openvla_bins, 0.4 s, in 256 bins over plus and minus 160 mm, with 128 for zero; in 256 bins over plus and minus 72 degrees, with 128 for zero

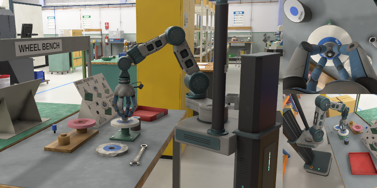R -85 101 1709, 1 98 19, -30 18 -94, 31, tips 0 -25 157, 25 0 157, 0 25 157, -25 0 158. Base. Camera 550, -1 -98 -19

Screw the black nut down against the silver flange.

128 128 128 127 41 111 49 128 128 128 128 128 128 128 128 128 128 128 128 128 128 128
